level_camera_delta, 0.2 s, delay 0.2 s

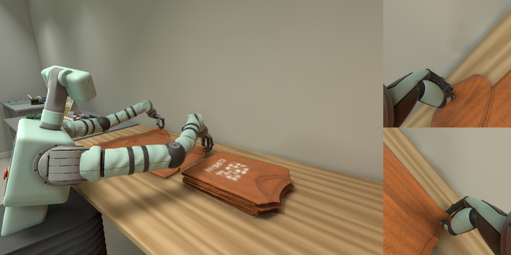R 64 410 1008, 0 100 0, 66 0 75, 0, tips 14 38 102, 17 50 105, 1 45 103. L -232 389 1387, 0 100 0, -66 0 -75, 0, tips 15 -36 103, 18 -48 105, 7 -45 104. Base. Camera 437, -1 27 96, 100 4 0

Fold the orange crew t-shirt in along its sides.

R494485494500500500500t505531478i499473485m502491495 L484462481500500500500t504466477i498527485m498510494 B500500500
